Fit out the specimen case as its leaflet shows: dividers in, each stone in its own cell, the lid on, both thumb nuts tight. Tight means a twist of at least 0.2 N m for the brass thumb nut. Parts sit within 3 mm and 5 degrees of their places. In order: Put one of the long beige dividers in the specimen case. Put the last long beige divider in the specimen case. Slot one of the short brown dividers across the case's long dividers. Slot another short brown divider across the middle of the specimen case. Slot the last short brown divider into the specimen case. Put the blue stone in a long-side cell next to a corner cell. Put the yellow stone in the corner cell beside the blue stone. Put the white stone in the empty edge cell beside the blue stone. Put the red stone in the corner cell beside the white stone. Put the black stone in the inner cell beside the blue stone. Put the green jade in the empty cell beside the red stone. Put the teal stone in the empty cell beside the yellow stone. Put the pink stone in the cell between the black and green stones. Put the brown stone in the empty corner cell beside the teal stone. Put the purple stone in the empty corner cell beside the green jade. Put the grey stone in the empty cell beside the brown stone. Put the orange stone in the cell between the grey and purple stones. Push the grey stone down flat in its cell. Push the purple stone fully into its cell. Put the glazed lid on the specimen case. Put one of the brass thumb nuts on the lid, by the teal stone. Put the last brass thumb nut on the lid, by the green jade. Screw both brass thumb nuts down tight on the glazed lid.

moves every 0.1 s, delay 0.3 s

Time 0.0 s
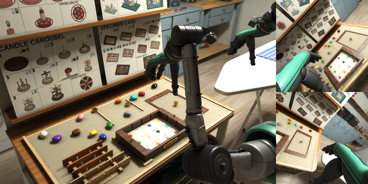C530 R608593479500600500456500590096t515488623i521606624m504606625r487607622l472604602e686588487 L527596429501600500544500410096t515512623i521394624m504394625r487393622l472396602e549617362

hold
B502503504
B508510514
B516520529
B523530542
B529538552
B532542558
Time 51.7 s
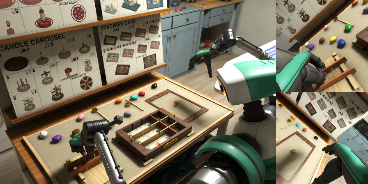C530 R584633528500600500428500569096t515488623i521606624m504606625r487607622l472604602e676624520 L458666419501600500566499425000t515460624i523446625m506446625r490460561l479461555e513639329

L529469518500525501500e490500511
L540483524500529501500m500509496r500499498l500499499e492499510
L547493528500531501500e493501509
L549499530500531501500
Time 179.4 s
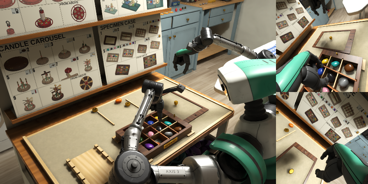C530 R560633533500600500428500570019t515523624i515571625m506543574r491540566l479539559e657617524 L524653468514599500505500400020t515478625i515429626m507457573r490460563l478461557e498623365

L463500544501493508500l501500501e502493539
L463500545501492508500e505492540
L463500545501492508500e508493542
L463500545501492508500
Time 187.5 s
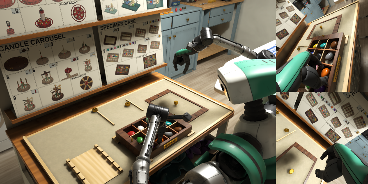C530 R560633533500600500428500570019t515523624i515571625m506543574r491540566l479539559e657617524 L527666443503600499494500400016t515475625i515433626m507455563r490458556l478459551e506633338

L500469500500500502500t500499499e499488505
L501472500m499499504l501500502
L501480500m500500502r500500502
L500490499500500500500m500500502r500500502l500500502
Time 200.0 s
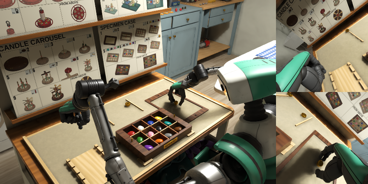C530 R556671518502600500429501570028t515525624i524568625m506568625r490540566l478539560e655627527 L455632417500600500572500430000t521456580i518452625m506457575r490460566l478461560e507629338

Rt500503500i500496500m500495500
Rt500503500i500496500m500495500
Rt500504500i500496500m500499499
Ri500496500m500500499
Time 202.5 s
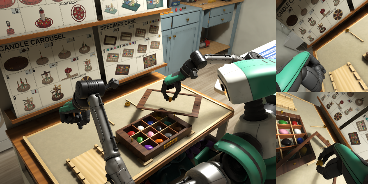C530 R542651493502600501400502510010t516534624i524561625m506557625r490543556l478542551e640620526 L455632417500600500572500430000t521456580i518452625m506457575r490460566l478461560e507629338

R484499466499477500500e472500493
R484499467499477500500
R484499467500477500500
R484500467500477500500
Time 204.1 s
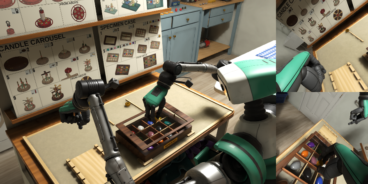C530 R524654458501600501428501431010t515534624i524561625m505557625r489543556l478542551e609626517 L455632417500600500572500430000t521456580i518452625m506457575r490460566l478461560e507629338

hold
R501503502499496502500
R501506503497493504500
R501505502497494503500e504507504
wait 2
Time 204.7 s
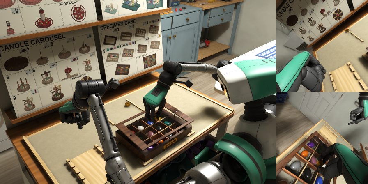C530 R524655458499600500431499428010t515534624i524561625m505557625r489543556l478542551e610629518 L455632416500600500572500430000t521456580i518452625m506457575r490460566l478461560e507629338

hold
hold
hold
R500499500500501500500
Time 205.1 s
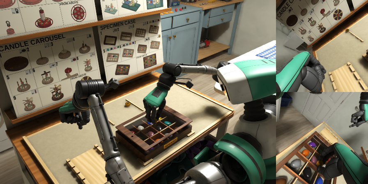C530 R524656459497600498433497426010t515534624i524561625m505557625r489543556l478542551e611629518 L455632416500600500572500430000t521456580i518452625m506457575r490460566l478461560e507629338

R500499499
hold
hold
hold
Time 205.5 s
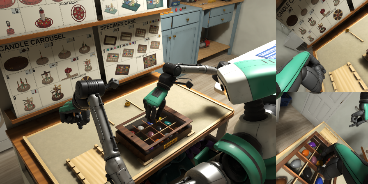C530 R524656459497600498433497426010t515534624i524561625m505557625r489543556l478542551e611629518 L455632417500600500572500430000t521456580i518452625m506457575r490460566l478461560e507629338

R501500499
hold
R501502499
R500504500
R500505500499500500500
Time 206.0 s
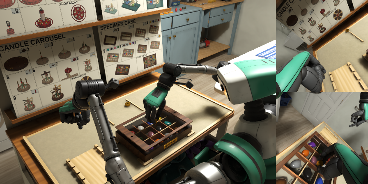C530 R524656458497600498433497426010t515534624i524561625m505557625r489543556l478542551e611629518 L455632417500600500572500430000t521456580i518452625m506457575r490460566l478461560e507629338

R500505500
R501505500t499522491i498486494
R501505500
R500504500
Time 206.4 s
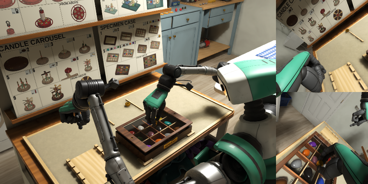C530 R524658458497600498433496426010t515534624i524561625m505557625r489543556l478542551e611630519 L455632417500600500572500430000t521456580i518452625m506457575r490460566l478461560e507629338

R500505500
hold
R501501500
hold
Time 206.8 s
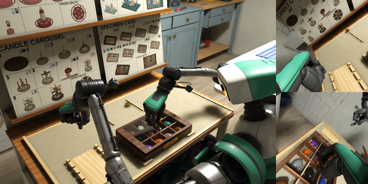C530 R524661458497600497433496426009t515534624i524560625m505557625r489543556l478542551e611632519 L455632417500600500572500430000t521456580i518452625m506457575r490460566l478461560e507629338

hold
Lt500499502i499497501
Lt499502518i499483504m500499511
Lt497519538i501463504m499491531
Lt495542541i504456501m499463547
Lt495552525i505465498m501440538l501500500
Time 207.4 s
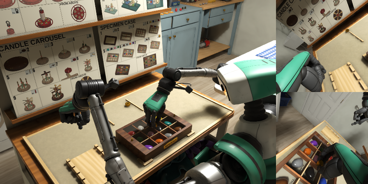C530 R524661458497600497433496426009t514534623i525560625m505557625r489543556l478542551e611632519 L455632417500600500572500430000t521456582i517450625m506457575r490460566l478461560e507629338

Lt497538507i506475495m501453519
Lt499519498m501472502
Lt500507498m501489499
hold
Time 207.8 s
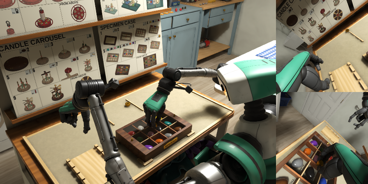C530 R524661458497600497433496426009t514534623i525560625m505557625r489543556l478542551e611632519 L455632417500600500572500430077t516500626i521404627m505412626r490460566l478461560e507629338

hold
Rt500513495i498491497m500494497 Lt500492501i500503500m500506500
Rt500502500i500499500m500499500 L501500502t500486501i500508500m500512500
R500500500t500499500i500501500m500501500 L504501511t500485501i500509500m500512500
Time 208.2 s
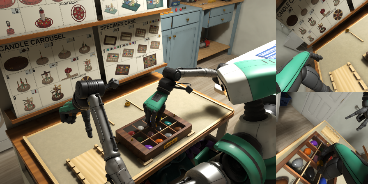C530 R524661458497600497433496426009t514534623i524560625m505557625r489543556l478542551e611632519 L455632417500600500572500430096t515512623i524398625m507394625r490460566l479461560e507629338

R500499500t500499500i500502500m500501500 L508503522500501500500t500488500m500512500
R501498500t500499500i500502500m500502500 L513505536500502500500t500487500i500507499m500512500
R501495500t500498500i500502500m500503500 L516507546t500486500i500509499m500512500
R501485501t500492500i500507500m500511500r500498502l500499502 L518508553501502500500t500488500i500510500m500512500
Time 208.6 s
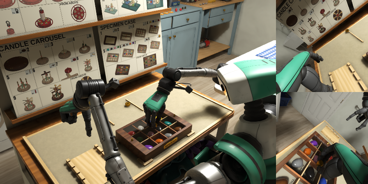C530 R524661458497600497433496426012t514532624i525562625m505559626r489543556l478542551e611632519 L456633419500600500572500430076t515498624i523407626m507406625r490460566l479461560e506628339

R502476504500503500500t501489500i499511500m501515499r500499504l500499503 L519509554501502500500t500497500i500512500m500507500e490487528
R507469515500513500500i499508500m501511499r500498507l501498506 L519509554501503500500t500498500i500505500m500505500
R513467529500523500500m501504499l501499504 L519508554t500498500i500505500m500504500
R518474542500528499500m501500500r500500504l500500503e539478513 L519509555500502499500m500502500r500500499
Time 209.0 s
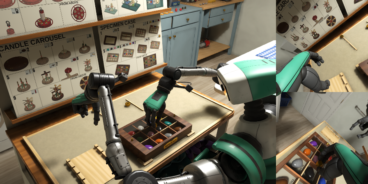C530 R524657459497600497432496426023t514528624i525567625m505566626r490542557l478541552e611630519 L463636439500600500570500428049t515483624i523417625m507421625r490460566l479461560e502624350

R521483549500530499500r500500502l500500502 L519509555500502500500t501485497i500509499m500508498r500500497l500500498
R522488552500530499500r500500502 L518509555501503500500t500498500i500501500m500501500r500500499l500500499e496491541
R522488552500530499500 L519508554t500502500i500501500r500500501l500500501e499490542
R522487551500530499500r500500502l501500501 L519508554501502500500t499507501i500498500l500500501e501493544
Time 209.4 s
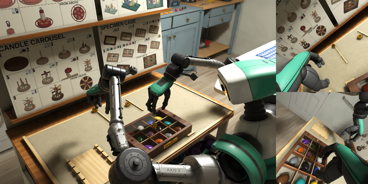C530 R530646472497600498412497452037t515521624i524573625m506573625r490541563l478540557e626622523 L471640461501600500567499426041t515481624i523424626m506425625r490460566l479461560e499620366

R523489552500530499500r500499501l501500501 L519510554501502500500e503496546
R522489552500530499500 L518509555501503500500m500499500e507495548
R522489552500530499500r500499501l500500501 L518509554
R522489552500530498500 L518512553501502500500
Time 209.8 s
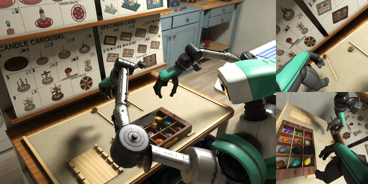C530 R540641493497600499400497494037t515520624i524573625m507573625r490541565l478540558e642619525 L480644483502600500565499424039t515480624i523426625m507426625r490460566l478461560e500617385

R522488552500530498500 L517517550501502500500
R521489550500529499500 L514528541501503500500
R519490547501527499500 L510537530
R515492536501521499500e506494498 L504535516501502501500e501512511
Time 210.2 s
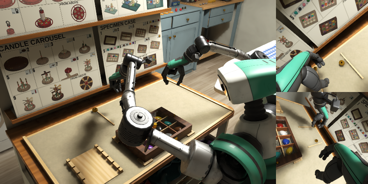C530 R550637515499600499407499537037t515520624i524573625m507573625r490540566l478540559e652618525 L488649506502600500562499422040t515480624i523426625m507426625r490460566l478461560e505617405

R510494525500515499500 L501526506
R505496512500508499500 L500513501
R502498504
hold
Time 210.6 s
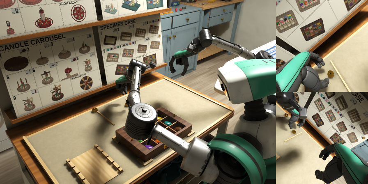C530 R557633532499600500425499566037t515520624i524573625m507573625r490540566l478540559e656617524 L492662517502600500560499420040t515480624i523426625m507425625r490460566l478461560e507623411

hold
R500500499 L500504499
L500509499500500499500
L500514499
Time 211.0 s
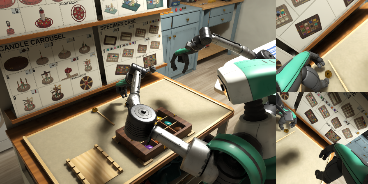C530 R558633534500600500428500570037t515520624i524573625m507573625r490540566l478540559e655617524 L492665517502600501560500420040t515480624i523426625m507425625r490460566l478461560e507623411

L500516499
L500514499
L500509500
L500504500
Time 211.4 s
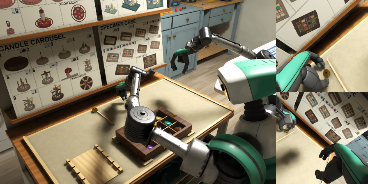C530 R558633534500600500428500569037t515520624i524573625m507573625r490540566l478540559e655617524 L492670517503600501560499420040t515480624i523426625m507425625r490460566l478461560e506626411

hold
hold
L500500499t500497500i500502500m500503500
L500501499t500495500i500504500m500505500
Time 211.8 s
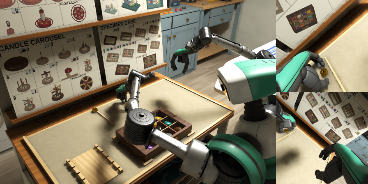C530 R558633534500600500428500569037t515520624i524573625m507573625r490540566l478540559e655617524 L492672517503600501560499420040t515480624i523426625m507425625r490460566l478461560e506627411

hold
Lt500496500i500504500m500505500
Lt500497500i500504500m500505500
Lt500497500i500504500m500505500
Lt500497500i500504500m500505500
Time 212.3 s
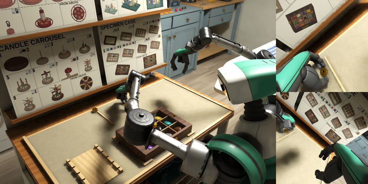C530 R558633534500600500428500569037t515520624i524573625m507573625r490540566l478540559e655617524 L492673516503600501560499420030t515476624i523430625m507431625r490460566l478461560e506627411

Lt500496500i500504500m500505500
L501498500t500496500i500504500m499500500
L501496500t500501500i500504500
L500487500t500497499i500501500m500503499
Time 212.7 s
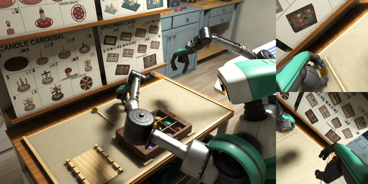C530 R558633534500600500428500569037t515520624i524573625m507573625r490540566l478540559e655617524 L492673516503600501560499420023t515473624i523435625m507436626r490460566l478461560e506627411

L500477499t501492498i500502499m500506498r500500498l501500498
L502464499r500500497e505482501
L506455496t501491498i499502499l501499497
L518457488t500490498i499503499r500500497
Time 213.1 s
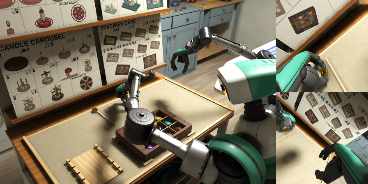C530 R558633534500600500428500569037t515520624i524573625m507573625r490540566l478540559e655617524 L492668516503600501560499420021t515473624i524436625m506437625r490460566l479461559e506625411

L531468480i499504499m500505498r500500497l501500497
L540483473t500490497m500506498r500500497l500500498
L545493470499500500500t500489497i499505499r500500497l500500498e494489477
L546499469t501488497m500507498r500500497l500500498e496490479
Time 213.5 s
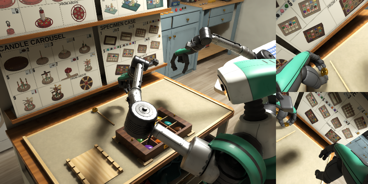C530 R558633534500600500428500569037t515520624i524573625m507573625r490540566l478540559e655617524 L499652512503600501560499420020t516471624i523436625m506437625r490460562l479460556e507617407

L547499469499499500500l500499498e498489481
L547502469r500499498l500499498e498493484
L546501470i500506498m500507497l500499498e500492488
L546500469e501491489
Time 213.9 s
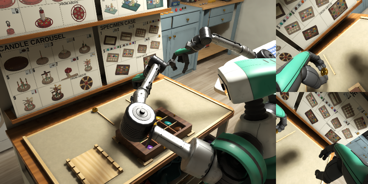C530 R559633534500600500428500569037t515520624i524573625m507573625r490540566l478540559e655617524 L517650499502600501560500420020t516471624i523436625m506437626r490460559l479460553e504613398

L546500469t500488497r499499499l500499499e502491492
L544505471e503492496
L539510475
L526515483i499504499r500499499
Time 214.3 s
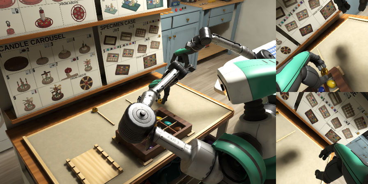C530 R558633534500600500428500569037t515520624i524573625m507573625r490540566l478540559e655617524 L536650486502600501560500420019t516471624i524437625m506437625r490459557l478459551e504610393

L513517492
L504512497
hold
L500500500
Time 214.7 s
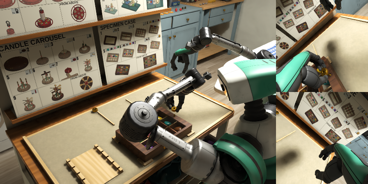C530 R558633534500600500428500569037t515520624i524573625m507573625r490540566l478540559e655617524 L546654479502600501560499420020t515471624i524437625m506437625r490458557l478458551e505608393

hold
hold
L500501500499500500500
L499502501
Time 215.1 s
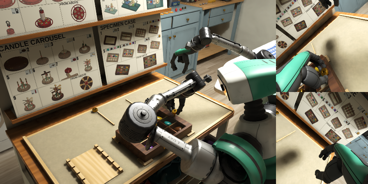C530 R558633534500600500428500569037t515520624i524573625m507573625r490540566l478540559e655617524 L547657478502600500560499420020t515471624i524437625m506437625r490458556l478458551e504610393

L500503501
L500503500500500499500
L500504499
L500505499
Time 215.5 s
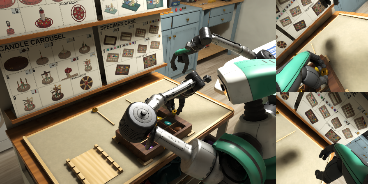C530 R558633534500600500428500569037t515520624i524573625m507573625r490540566l478540559e655617524 L547658479502600499560498420020t515471624i524437625m506437625r490458556l478458551e504610394

L500499500
hold
hold
Lt502487497r500499499
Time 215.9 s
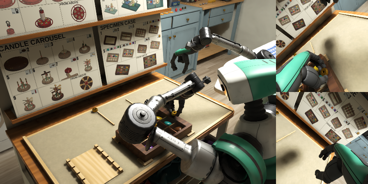C530 R558633534500600500428500569037t515520624i524573625m507573625r490540566l478540559e655617524 L547659479503600499560497420020t515471624i524437625m506437625r490458556l478458551e504611394

hold
hold
hold
L500499499
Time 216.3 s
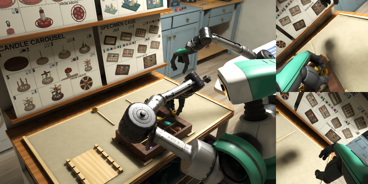C530 R558633534500600500428500569037t515520624i524573625m507573625r490540566l478540559e655617524 L547658479503600499560497420020t516471624i524437625m506437625r490457556l478458551e504610394

L500500498
hold
L501502499
L501503500
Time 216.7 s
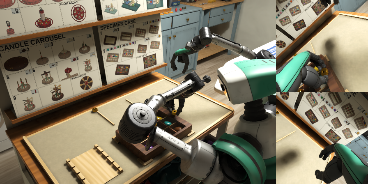C530 R558633534500600500428500569037t515520624i524573625m507573625r490540566l478540559e655617524 L547658478503600499560497420019t516471625i524436625m506437625r490457556l478458551e504610394

L500505500
L500505500
L500505500
hold
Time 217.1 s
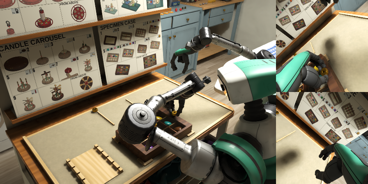C530 R558633534500600500428500569037t515520624i524573625m507573625r490540566l478540559e655617524 L547659478503600499560497420019t516471625i524436625m506437625r490457556l478458551e504611394

L500499500t500487496
hold
hold
hold
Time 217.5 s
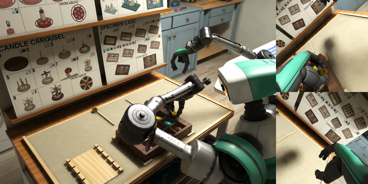C530 R558633534500600500428500569037t515520624i524573625m507573625r490540566l478540559e655617524 L547660478503600499560498420019t517471625i524437625m506438625r490457556l478458551e504611394

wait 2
L500500500500508500500
L500500500501517500500
L500500499501527500500t499487497m500505499
L500500499500534500500
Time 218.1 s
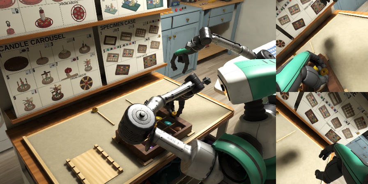C530 R558633534500600500428500569037t515520624i524573625m507573625r490540566l478540559e655617524 L547660478503600499560497420019t516472624i524437625m506438625r490457556l478458551e503612393

L500500500500538500500e491518479
L500501500501539499500
L501501500501541499500
L501501500501539499500
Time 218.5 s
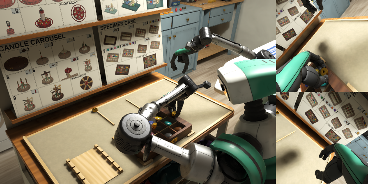C530 R558633534500600500428500569037t515520624i524573625m507573625r490540566l478540559e655617524 L547660478502600499529498404019t516471624i524436625m506437625r490457556l478458551e500617388

L500500500500525499500
L500500500500510499500
hold
hold
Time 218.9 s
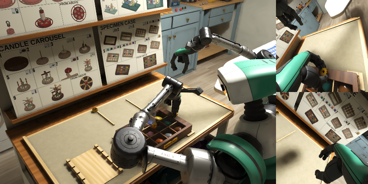C530 R558633534500600500428500569037t515520624i524573625m507573625r490540566l478540559e655617524 L547660478502600500474500403019t516471625i524436625m506437625r490457556l478458551e497625383

Lt499491497i499504499m500505498
L501499499t500497499i500501499m500502499
Lt500501500i500499500m500499500
Lt500501500i500499500m500499500
L501497499t500502500i500498500m500498500
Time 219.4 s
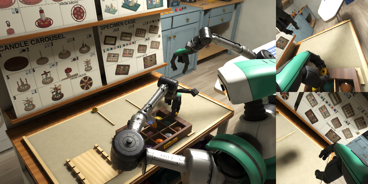C530 R558633534500600500428500569037t515520624i524573625m507573625r490540566l478540559e655617524 L547660478503600500466501406021t516472624i524435625m506436625r490457556l478458551e497627383

L500494500t500502500i500497500m500498500
L500486500t500505500i500494500m500493500r500501501l500501501
L497479501500499500500t500506500i500494500m500492500r500501502l500500503e502490501
L480479504500495500500t499505500m500494500r500502506l500501503e502490497
L462485508500490500500r500501504l501502506
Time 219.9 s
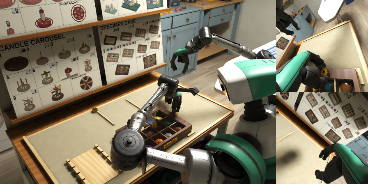C530 R558633534500600500428500569037t515520624i524573625m507573625r490540566l478540559e655617524 L547657478503600499466501406027t516475625i524432625m506433626r490457556l478458551e497626383

L450492511500487500500r500502504
L446498512499487501500r500502503l500500503
L445499513499486501500r500501503l500500502
L445499513500486500500e500500501
